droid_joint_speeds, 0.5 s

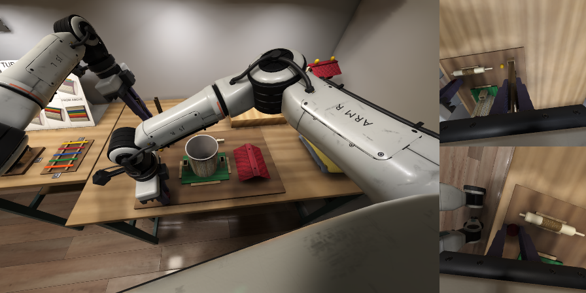R joints 94 -8 -110 84 -84 70 0, 374 103 28, 0 0 -100, 100 1 0, 29. L joints 86 9 -59 34 -103 99 -76, 629 117 164, -5 -25 -97, 99 -17 0, 18. Torso joints 347. Base. Head -16 50. Camera 144 -21 511, 61 -18 -77, -28 -96 0

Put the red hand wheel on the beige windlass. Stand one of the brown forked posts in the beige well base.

[0.12, 0.31, 0.15, 0.32, -0.02, -0.13, 0.02, 1.00, 0.17, -0.06, 0.01, -0.14, 0.03, 0.11, -0.03, 1.00, 0.000, 0.000, 0.000, 0.000, 0.00, 0.00]
